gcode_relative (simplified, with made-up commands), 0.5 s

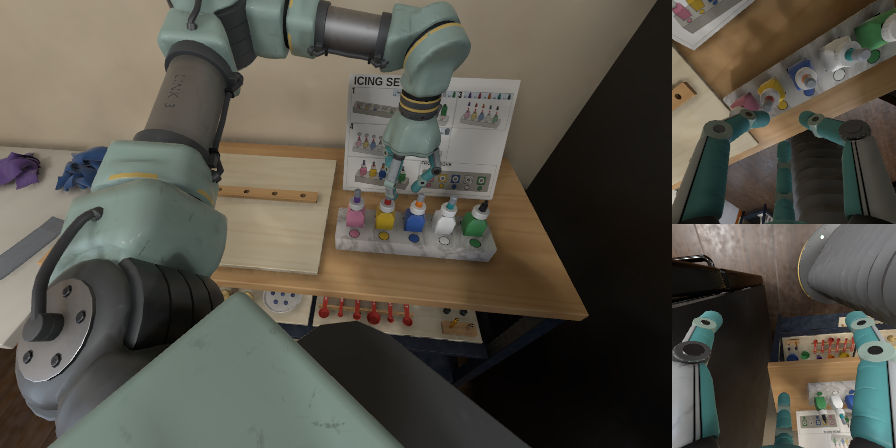R 335 -254 1122, 0 0 -100, 0 100 0, 142, tips 0 -82 147, 71 41 147, -71 41 147. L 480 225 1044, 1 0 -100, 57 -82 0, 40, tips 0 28 147, 24 -14 147, -24 -14 147. Base. Head 41 49. Camera 84 51 1399, 50 43 -75, 65 -76 0

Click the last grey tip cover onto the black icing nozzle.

T1 G91 G1 X0.3 Y0.4 Z0.0
T2 G91 G1 X-83.1 Y86.7 Z-22.5 A0.0 B0.0 C0.0 S40.3
